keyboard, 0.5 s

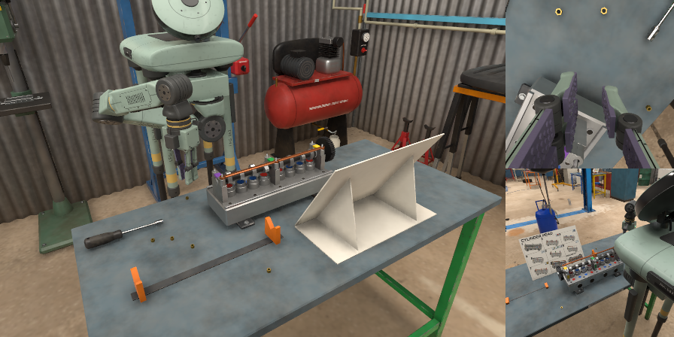R -203 460 843, 0 100 0, -86 0 51, 22. Base. Camera 652, -1 47 88, 100 3 0

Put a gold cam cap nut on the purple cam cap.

> a86 f67 s43 q15 x1
